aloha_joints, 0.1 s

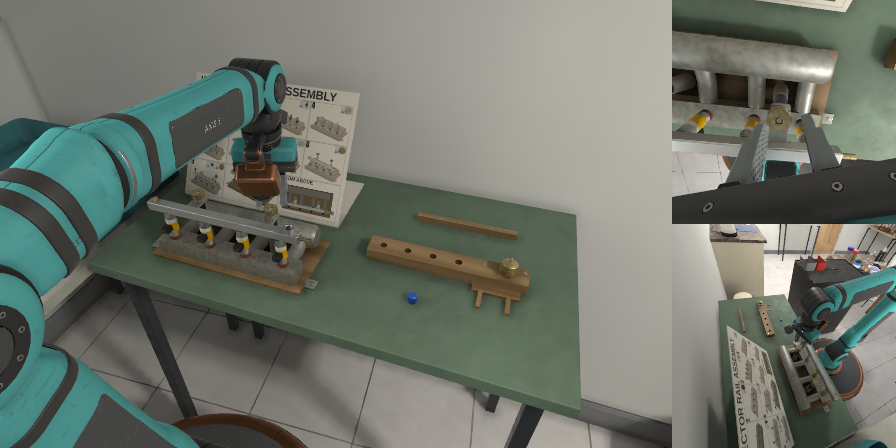R joints -34 -18 117 0 82 165, 400 230 158, 0 0 -100, 76 -65 0, 36. Camera 50 -420 671, 48 62 -62, 78 -63 -3
[-0.597, -0.313, 2.033, -0.003, 1.424, 2.881, 0.33]

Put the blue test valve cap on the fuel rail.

[-0.524, -0.320, 2.019, -0.003, 1.446, 2.668, 0.33]
